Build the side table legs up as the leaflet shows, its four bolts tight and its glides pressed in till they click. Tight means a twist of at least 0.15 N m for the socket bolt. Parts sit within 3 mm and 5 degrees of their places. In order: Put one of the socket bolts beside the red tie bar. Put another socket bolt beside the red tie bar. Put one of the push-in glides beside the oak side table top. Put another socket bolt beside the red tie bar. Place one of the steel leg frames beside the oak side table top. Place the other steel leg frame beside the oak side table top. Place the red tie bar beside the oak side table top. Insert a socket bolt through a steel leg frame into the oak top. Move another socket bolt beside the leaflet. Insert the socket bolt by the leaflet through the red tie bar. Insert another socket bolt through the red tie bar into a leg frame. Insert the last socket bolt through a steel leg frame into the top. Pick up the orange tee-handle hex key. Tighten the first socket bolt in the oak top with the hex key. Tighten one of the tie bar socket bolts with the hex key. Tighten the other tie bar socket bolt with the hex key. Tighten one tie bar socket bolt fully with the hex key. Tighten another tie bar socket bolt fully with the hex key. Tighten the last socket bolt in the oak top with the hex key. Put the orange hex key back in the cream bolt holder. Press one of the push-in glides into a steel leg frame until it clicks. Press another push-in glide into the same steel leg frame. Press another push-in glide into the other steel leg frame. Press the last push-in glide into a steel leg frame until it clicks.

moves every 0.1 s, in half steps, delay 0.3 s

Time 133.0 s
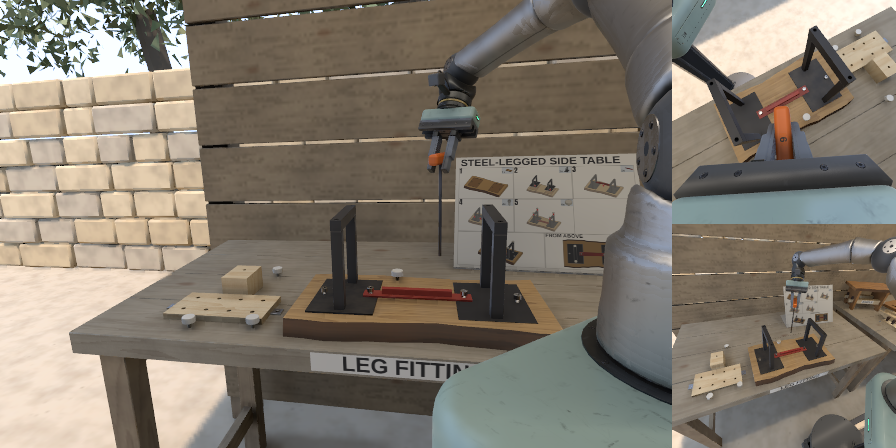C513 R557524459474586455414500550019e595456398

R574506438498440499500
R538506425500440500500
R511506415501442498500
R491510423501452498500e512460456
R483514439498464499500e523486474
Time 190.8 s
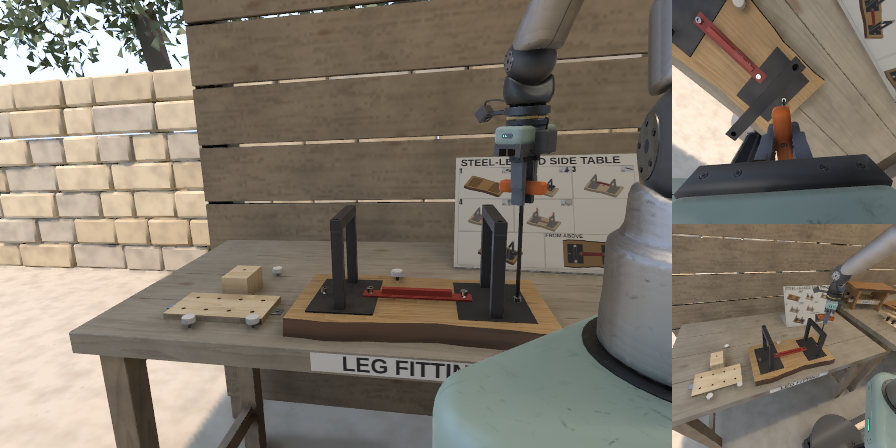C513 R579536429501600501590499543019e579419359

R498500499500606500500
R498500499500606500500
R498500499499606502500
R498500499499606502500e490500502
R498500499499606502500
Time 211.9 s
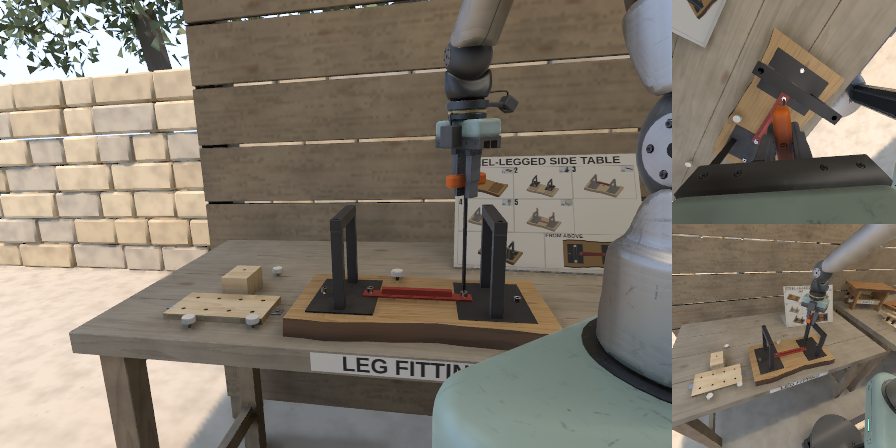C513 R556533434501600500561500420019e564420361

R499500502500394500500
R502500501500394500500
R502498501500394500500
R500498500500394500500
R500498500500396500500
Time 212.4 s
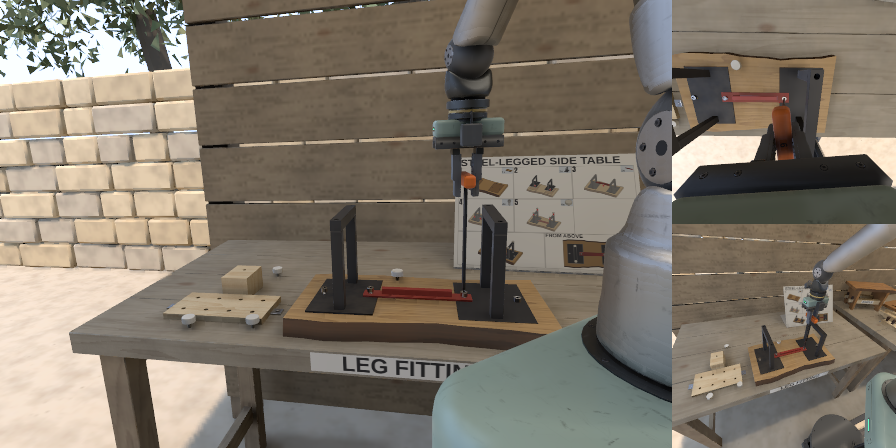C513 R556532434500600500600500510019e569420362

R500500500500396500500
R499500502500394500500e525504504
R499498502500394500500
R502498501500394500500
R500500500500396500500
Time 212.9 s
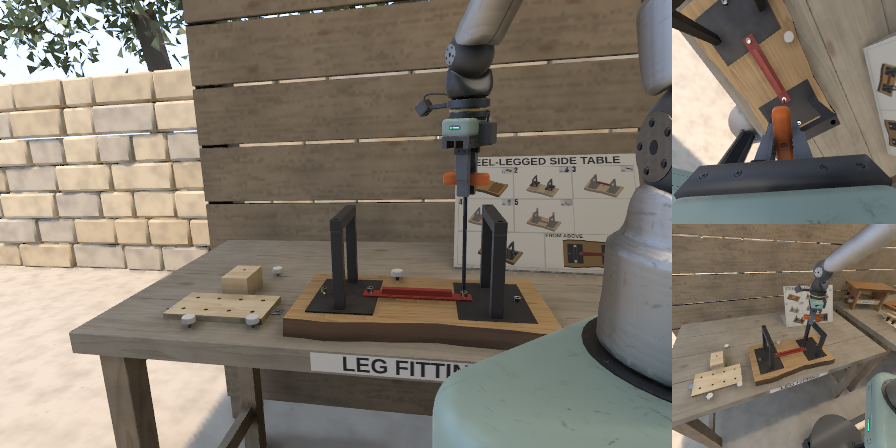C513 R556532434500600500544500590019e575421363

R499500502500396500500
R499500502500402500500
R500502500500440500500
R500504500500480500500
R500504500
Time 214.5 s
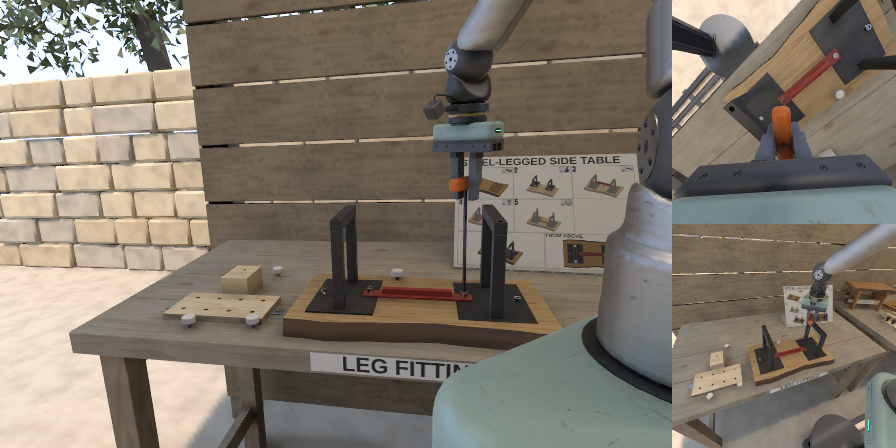C513 R556535434500600500433500574019e581423366

R500500500501596498500
R500500500501606498500
R501500498501606498500
R501500498501606498500
R500500500501606498500
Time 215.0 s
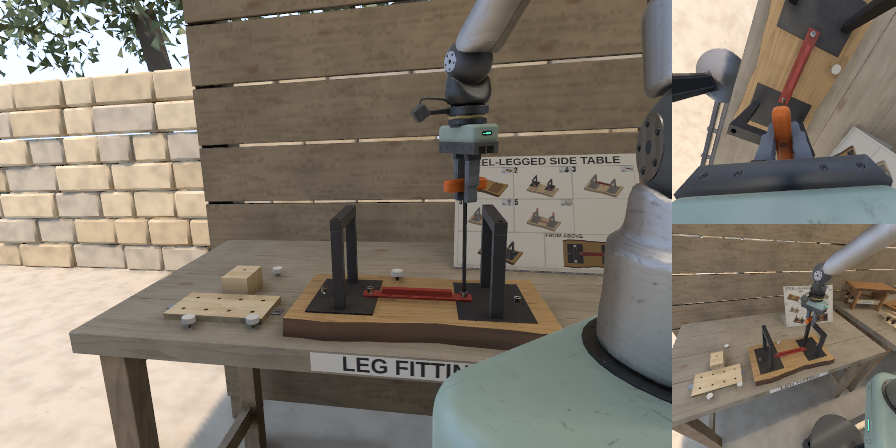C513 R556535434500600500492500600019e576422365

R500500500500606500500
R501500498500606500500e488498498
R501500498501604498500
R500500500500606500500
R500500500500606500500
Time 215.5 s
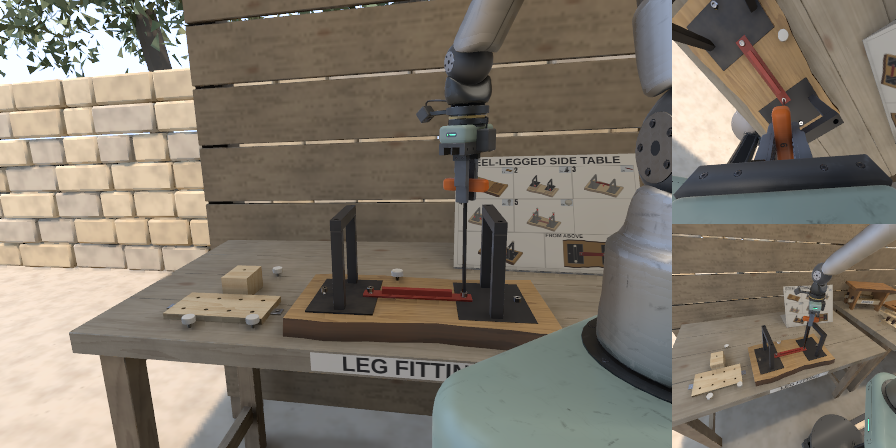C513 R556535434500600500581500559019e571421364

R500500500501606498500
R501500498501606498500
R500500500500606500500
R500500500500606500500
R498500499501606498500
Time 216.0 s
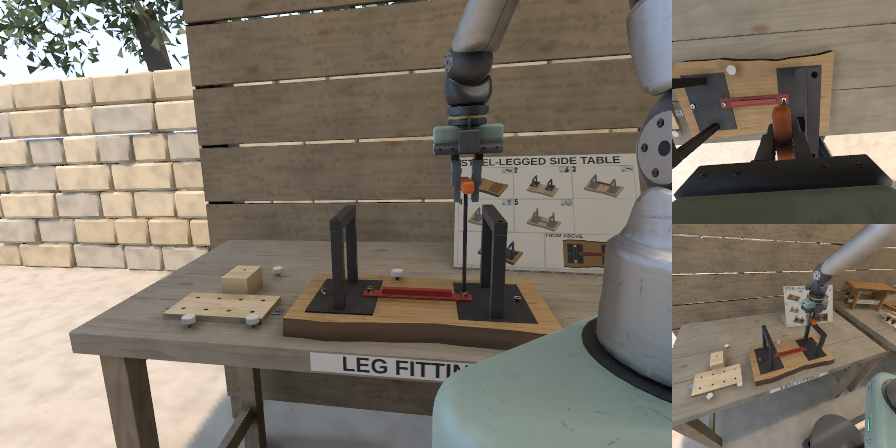C513 R556535434501600500592500462019e565421363

R498500499501606498500
R500500500500606500500
R500500500500606500500
R500500500500606500500
R500502500500606500500
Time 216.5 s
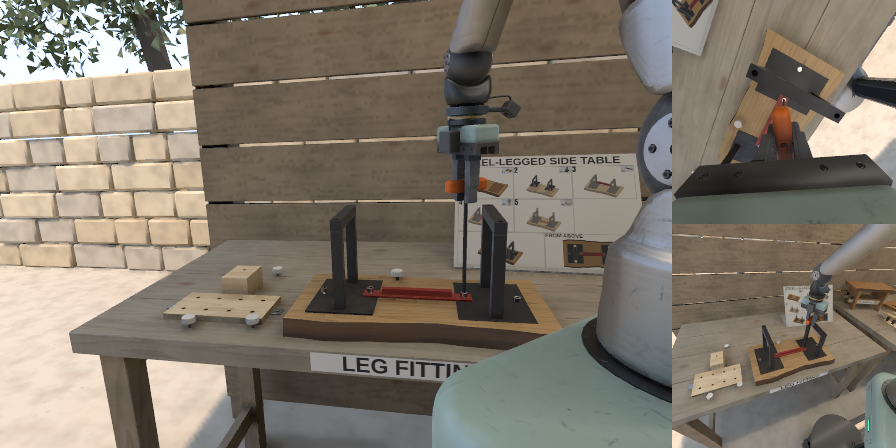C513 R556535434501600500515500401019e560421363

R500502500500606500500e487502500
R500500500500606500500
R500500500500606500500
R498500499501606498500
R500500500500582500500
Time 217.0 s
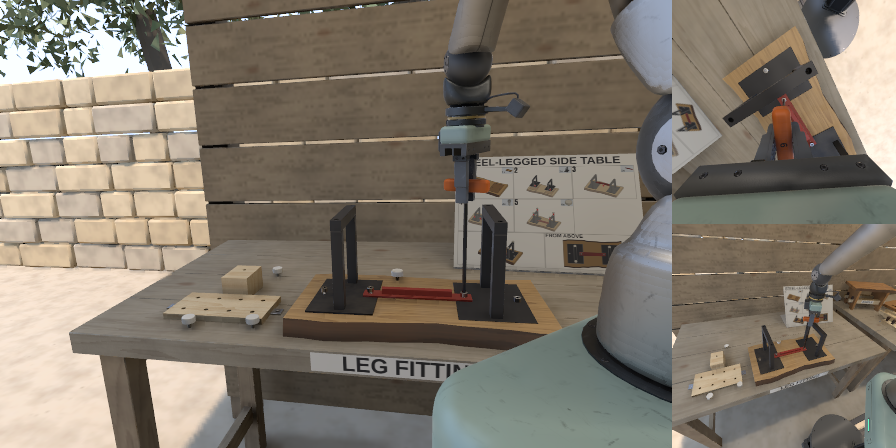C513 R556535434500600500423500436019e555421362

R500500500500538500500
hold
R500500500500500500500
hold
R500496500
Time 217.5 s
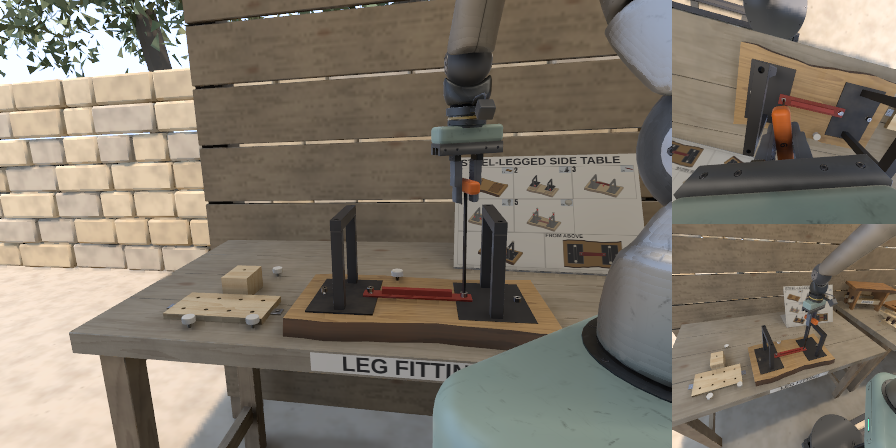C513 R556535434501600500401501489019e551422362

R498490499
R500488500500476500500
R500492500499432502500
R500496500499404502500
R500498500500396500500
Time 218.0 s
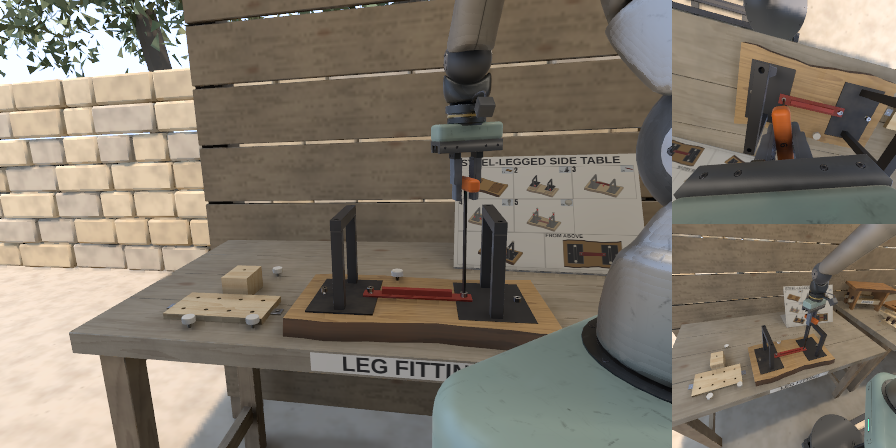C513 R556534434501600500402501481019e551421361

R498498499500396500500
R498500499500396500500
R501500498500394500500
R501498498500394500500
R500498500500394500500
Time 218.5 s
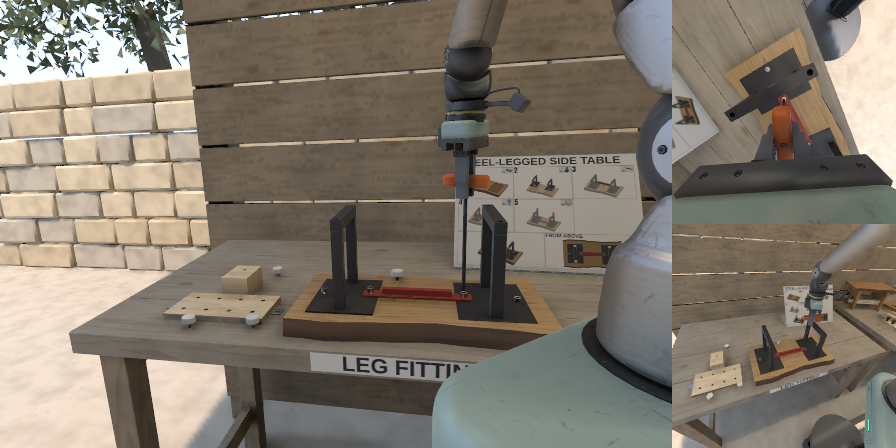C513 R556533434500600500460500408019e557420361

R500498500500396500500
R503498499498396499500
R501500498498394499500
R500500500499394502500
R502500501499396502500e526500502
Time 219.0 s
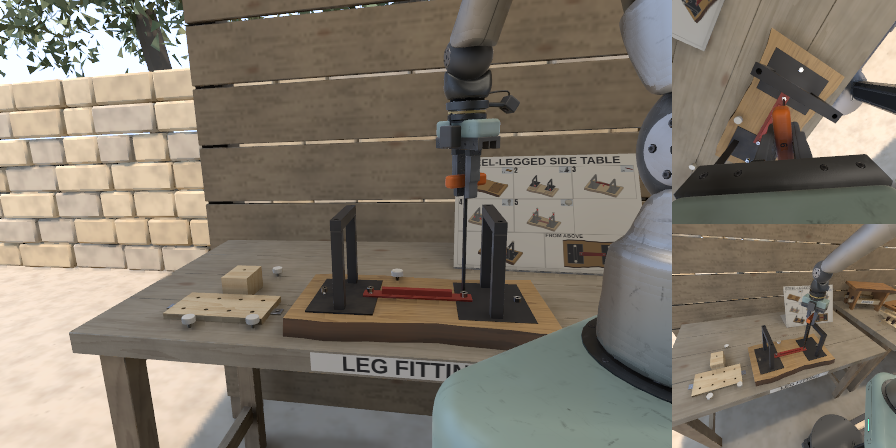C513 R556533434501600500557500418019e562420361

R502498501500394500500
R500498500500394500500
R500498500500394500500
R502500501500396500500
R502500501500396500500
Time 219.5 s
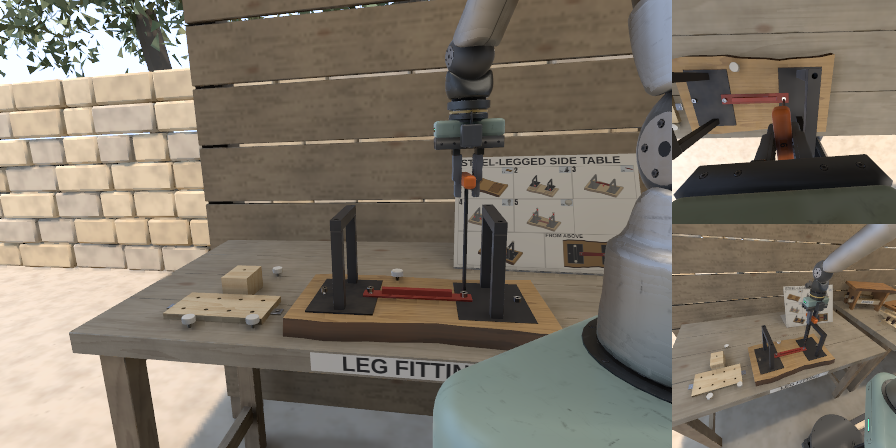C513 R556533434500600500600500507019e567420362

R500498500500394500500
R499498502500394500500
R499500502500396500500
R500500500500394500500
R500498500500394500500
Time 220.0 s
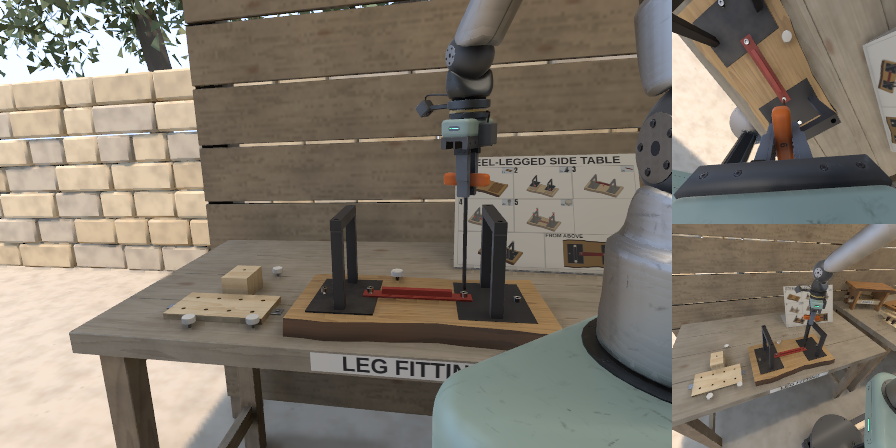C513 R556532434500600500547500588019e572420363

R500498500500396500500e527504505
R499500502500394500500
R499502502500418500500
R498504499500462500500
R500504500
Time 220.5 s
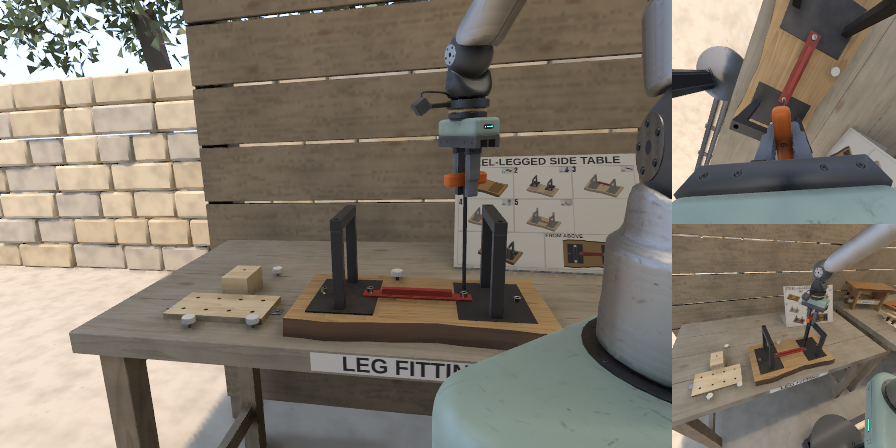C513 R556532434500600500449500586019e579421364

R500502500
hold
hold
hold
hold
R500502500
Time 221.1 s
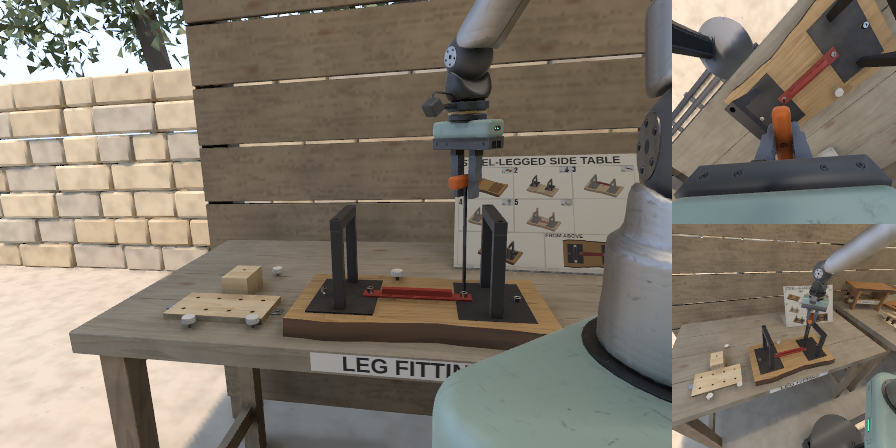C513 R556533434500600500435500576019e579422365

R500506500
R500510500
R500508500
R500504500
R500502500500524500500
R500500500500568500500
R501500498500596500500
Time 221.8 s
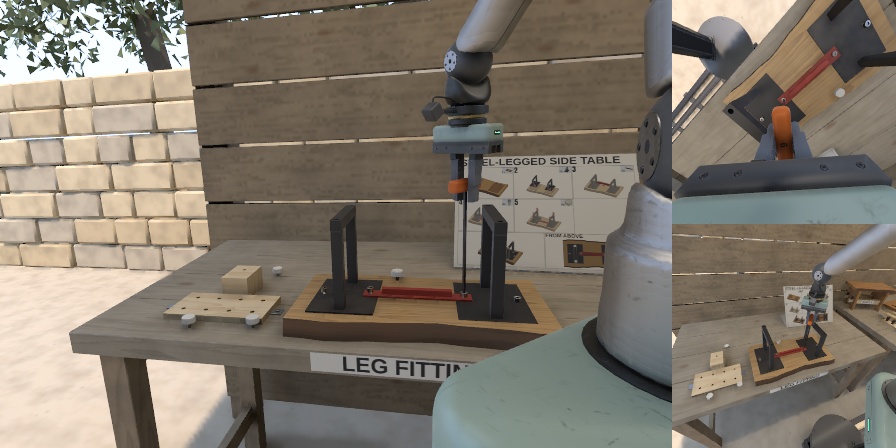C513 R556535434500600500435500576019e580422366

R501500498500604500500
R500500500500606500500
R500500500500606500500
R498500499500606500500
R498500499500606500500
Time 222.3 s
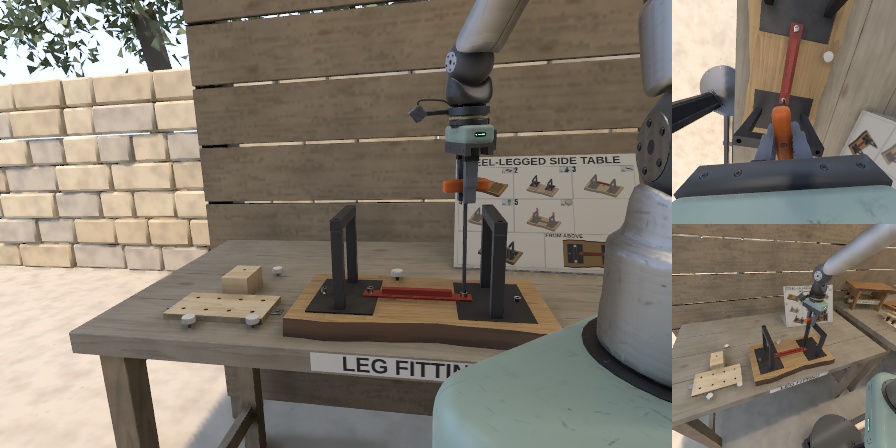C513 R556535434500600500515500599019e574421365

R500500500500606500500
R501500498500606500500
R501500498500606500500
R500500500500604500500
R500500500500606500500
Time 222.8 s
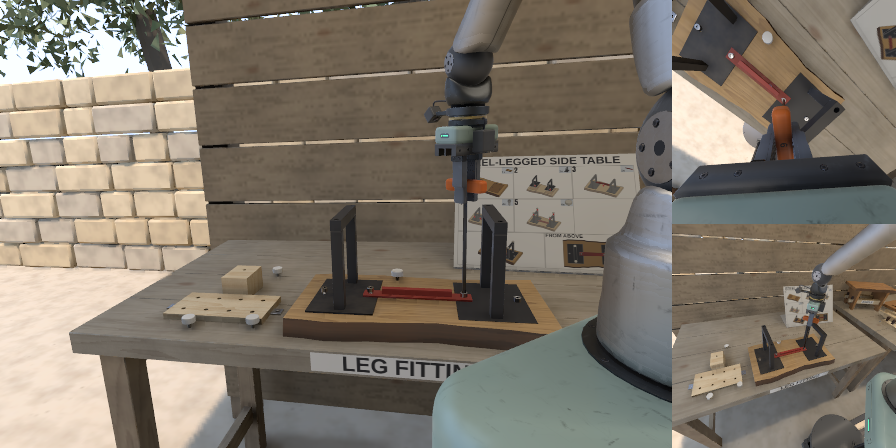C513 R556535434500600500592500538019e568421364

R498500499500606500500
R498500499500606500500
R500500500500606500500
R500500500500606500500e488502501
R500500500500606500500
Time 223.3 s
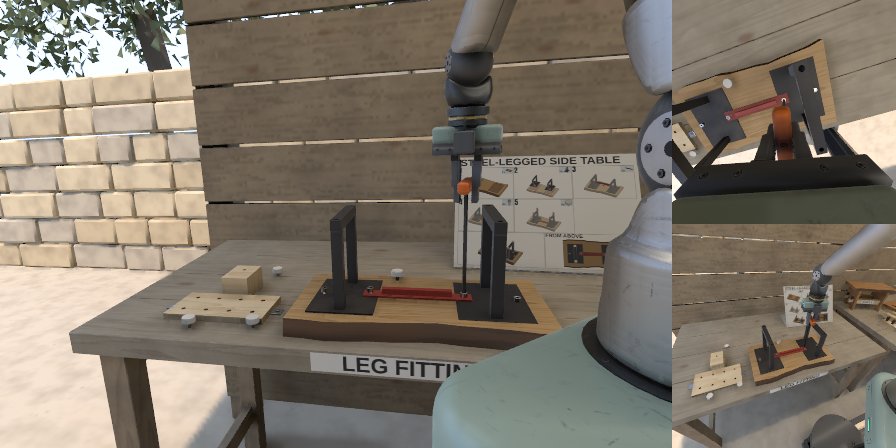C513 R556535434501600500581500441019e562421363

R500500500500606500500
R498500499500606500500
R498502499500606500500
R500502500500606500500
R500502500500606500500
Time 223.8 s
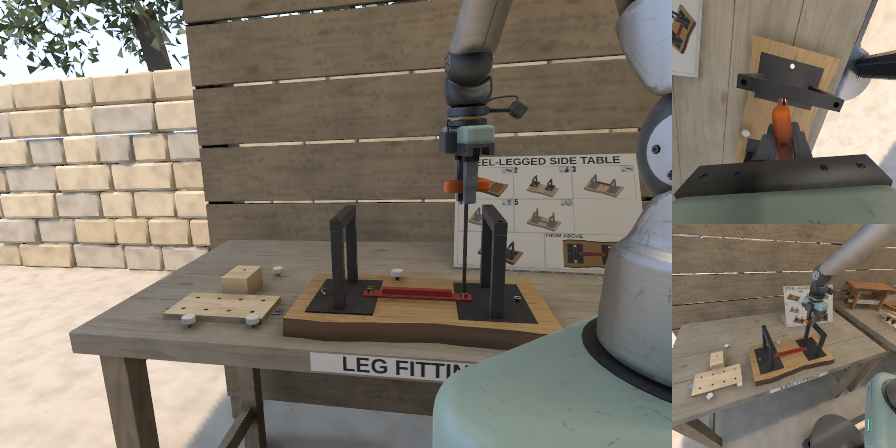C513 R556535434501600500491500400019e557421363

R500502500500606500500
R500502500500604500500
R500502500500604500500
R500502500500582500500
R498502499500538500500
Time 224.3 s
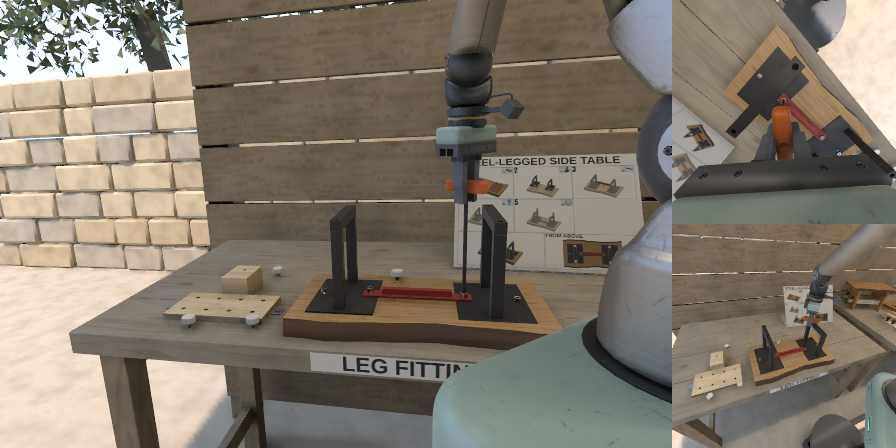C513 R556535434500600500411500455019e551422362

hold
R500502500500500500500
hold
R500498500
R500490500
R498486499500476500500
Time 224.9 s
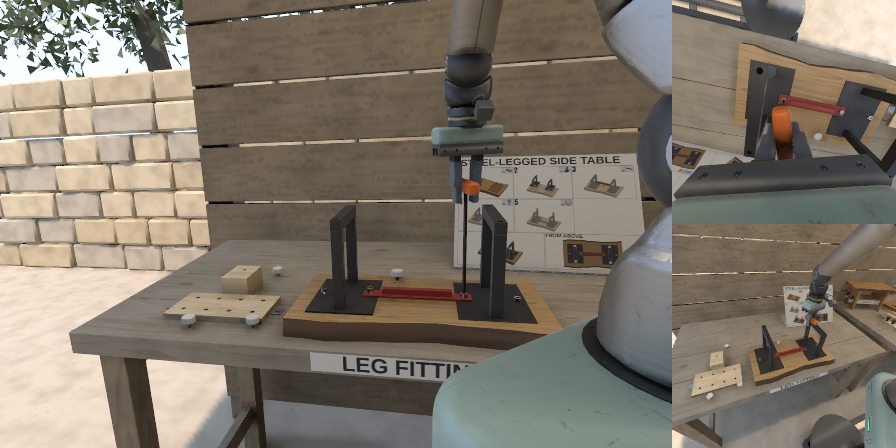C513 R556535434500600500400500492019e548422362

R498492499500432500500
R500498500500404500500
R502498501500396500500
R500498500500394500500
R500498500498394499500
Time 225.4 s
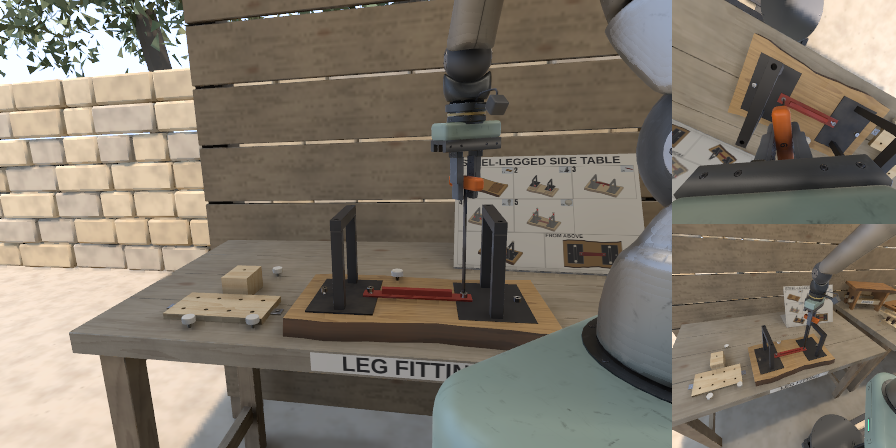C513 R556534434501600500414501449019e551421361

R501498498498396499500
R501500498499396502500
R500500500499394502500
R500498500500396500500
R500498500500396500500e525498500
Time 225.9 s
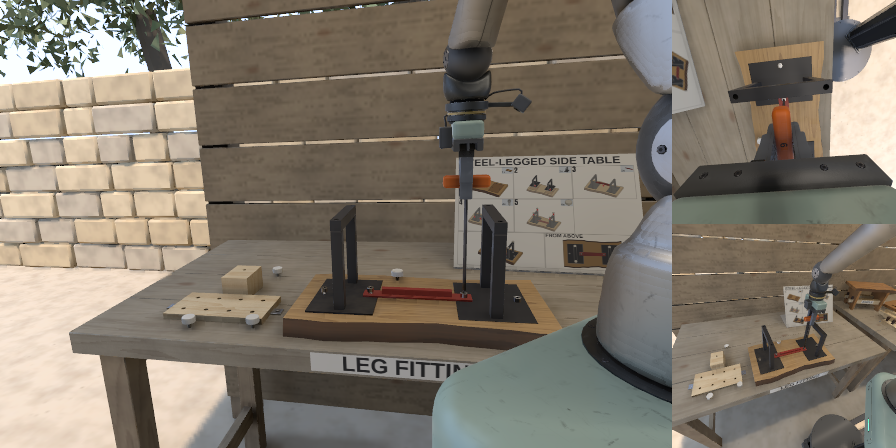C513 R556533434500600500498500400019e557420361

R501498498500394500500
R502498501500394500500
R500500500498396499500
R500500500498394499500
R500500500500394500500
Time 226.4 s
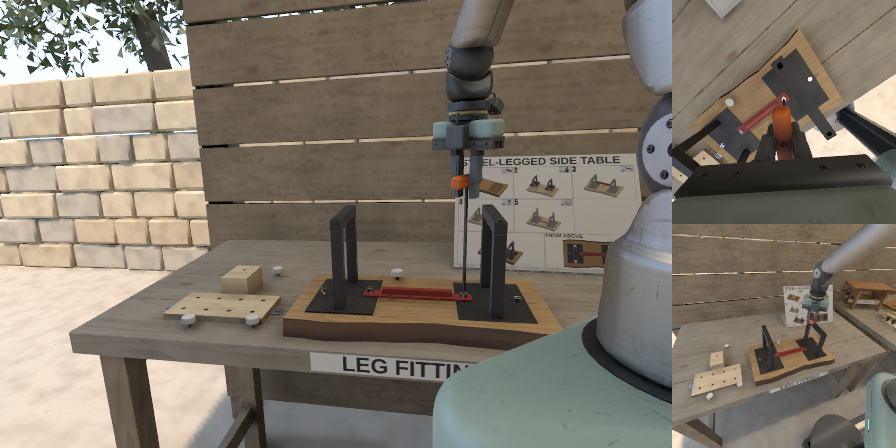C513 R556533434500600500584500446019e563420361

R500498500500394500500
R500498500500394500500
R502500501500394500500
R502500501498396499500
R500498500498396499500
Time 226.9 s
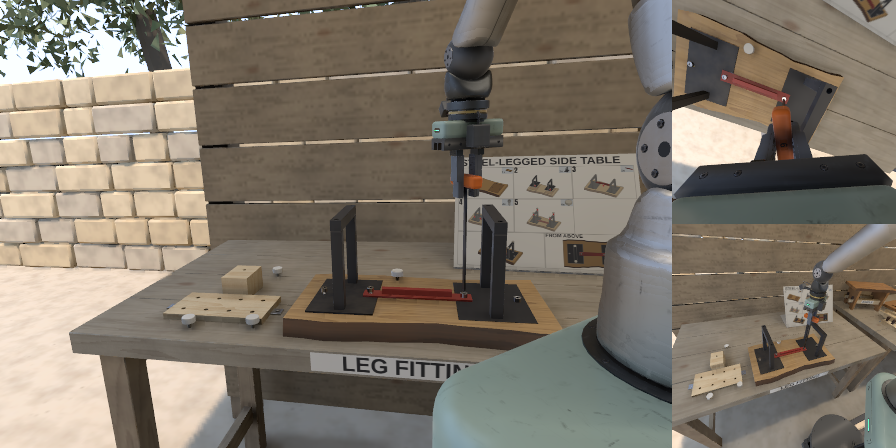C513 R556533434500600500590499544019e568420362

R499498502500394500500
R500498500500394500500
R500500500500396500500
R499500502500396500500e528504506
R499500502500394500500
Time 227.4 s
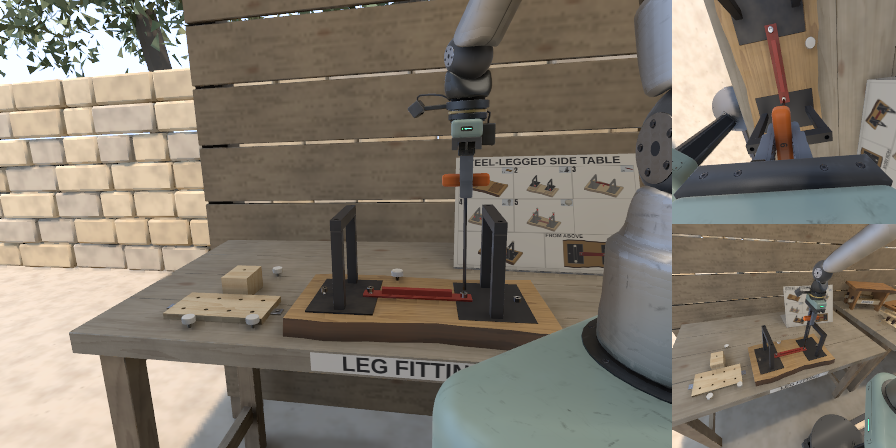C513 R556533434501600500510500599019e572421363

R500500500499418502500
R498504499500462500500
R500504500500492500500
hold
hold
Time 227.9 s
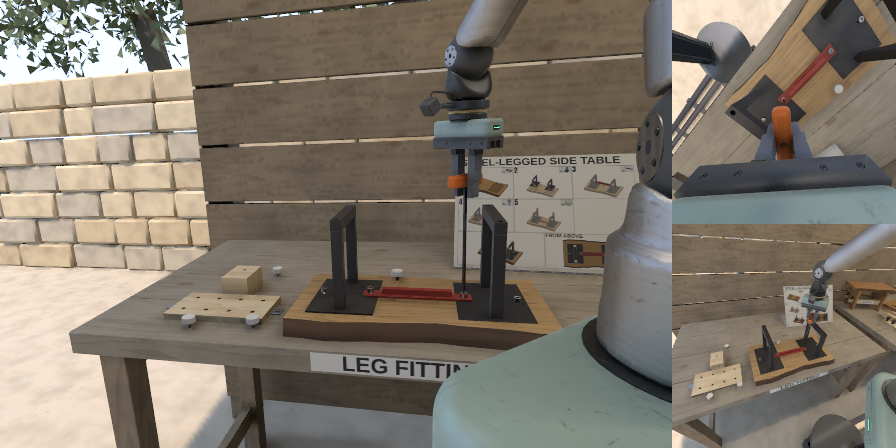C513 R556533434500600500437500578019e578421364

R500500500
hold
R500502500
hold
R501506498
R501510498
R500508500
